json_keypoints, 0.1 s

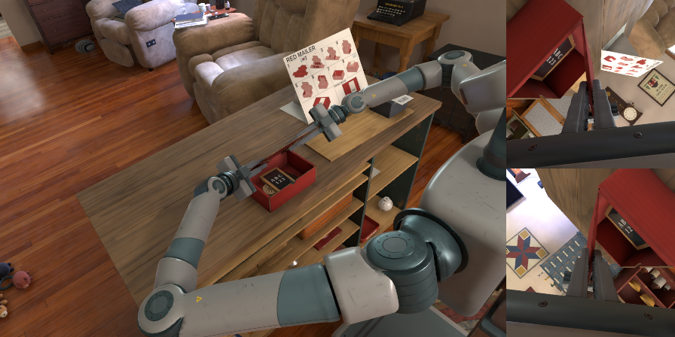R 627 -28 143, 29 89 -36, -77 -1 -64, 7. L 628 105 142, 29 -89 -36, 77 -1 64, 8. Base. Camera -42 589 863, 62 -42 -66, -63 -77 -10
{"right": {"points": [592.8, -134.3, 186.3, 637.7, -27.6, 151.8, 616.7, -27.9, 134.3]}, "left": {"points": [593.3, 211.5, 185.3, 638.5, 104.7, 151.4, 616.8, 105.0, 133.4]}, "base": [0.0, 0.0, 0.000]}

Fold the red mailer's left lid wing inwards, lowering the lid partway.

{"right": {"points": [576.9, -134.4, 170.7, 623.7, -27.2, 141.7, 610.3, -27.3, 126.8]}, "left": {"points": [575.1, 214.0, 169.5, 634.6, 107.3, 154.2, 597.7, 106.9, 113.1]}}
